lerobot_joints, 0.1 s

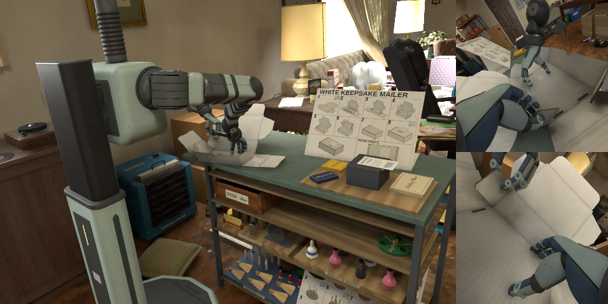R joints 82 12 63 77 30 27 -42, 560 16 735, -2 14 -99, 97 24 1, 72, tips 12 -2 105, 18 81 106, 4 84 104, -11 82 102. L joints 87 19 45 38 17 -65 -96, 576 171 790, -30 -8 -95, -28 96 1, 13, tips 13 -26 105, 18 -53 105, 3 -50 105, -10 -50 102. Torso joints 701. Base. Camera -503 -949 1283, 68 65 -35, 66 -74 -9
{"right_j1.pos": 81.9, "right_j2.pos": 11.6, "right_j3.pos": 63.1, "right_j4.pos": 77.2, "right_j5.pos": 29.7, "right_j6.pos": 26.7, "right_j7.pos": -42.1, "right_grip.pos": 89, "right_thumb_x.pos": 12.4, "right_thumb_y.pos": -2.2, "right_thumb_z.pos": 104.6, "right_index_x.pos": 17.6, "right_index_y.pos": 80.7, "right_index_z.pos": 105.6, "right_middle_x.pos": 4.0, "right_middle_y.pos": 84.3, "right_middle_z.pos": 104.0, "right_ring_x.pos": -10.6, "right_ring_y.pos": 82.5, "right_ring_z.pos": 102.3, "left_j1.pos": 86.5, "left_j2.pos": 19.0, "left_j3.pos": 45.1, "left_j4.pos": 37.6, "left_j5.pos": 16.6, "left_j6.pos": -65.0, "left_j7.pos": -96.4, "left_grip.pos": 16, "left_thumb_x.pos": 12.6, "left_thumb_y.pos": -25.9, "left_thumb_z.pos": 104.9, "left_index_x.pos": 18.0, "left_index_y.pos": -52.5, "left_index_z.pos": 105.2, "left_middle_x.pos": 3.4, "left_middle_y.pos": -50.2, "left_middle_z.pos": 105.2, "left_ring_x.pos": -10.2, "left_ring_y.pos": -50.1, "left_ring_z.pos": 102.2, "t1.pos": 700.9, "forward.pos": 0.0, "left.pos": 0.0, "turn_left.pos": 0.0}

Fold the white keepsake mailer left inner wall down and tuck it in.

{"right_j1.pos": 80.8, "right_j2.pos": 11.3, "right_j3.pos": 62.5, "right_j4.pos": 76.2, "right_j5.pos": 29.2, "right_j6.pos": 26.0, "right_j7.pos": -42.6, "right_grip.pos": 87, "right_thumb_x.pos": 12.4, "right_thumb_y.pos": -1.3, "right_thumb_z.pos": 105.2, "right_index_x.pos": 17.5, "right_index_y.pos": 80.0, "right_index_z.pos": 105.6, "right_middle_x.pos": 2.9, "right_middle_y.pos": 81.9, "right_middle_z.pos": 105.5, "right_ring_x.pos": -10.6, "right_ring_y.pos": 82.7, "right_ring_z.pos": 102.3, "left_j1.pos": 85.2, "left_j2.pos": 17.3, "left_j3.pos": 44.8, "left_j4.pos": 33.8, "left_j5.pos": 16.1, "left_j6.pos": -67.6, "left_j7.pos": -95.4, "left_grip.pos": 4, "left_thumb_x.pos": 12.6, "left_thumb_y.pos": -31.9, "left_thumb_z.pos": 104.9, "left_index_x.pos": 18.0, "left_index_y.pos": -48.0, "left_index_z.pos": 105.2, "left_middle_x.pos": 3.4, "left_middle_y.pos": -45.2, "left_middle_z.pos": 105.1, "left_ring_x.pos": -10.2, "left_ring_y.pos": -45.1, "left_ring_z.pos": 102.2, "t1.pos": 700.3, "forward.pos": 0.0, "left.pos": 0.0, "turn_left.pos": 0.0}
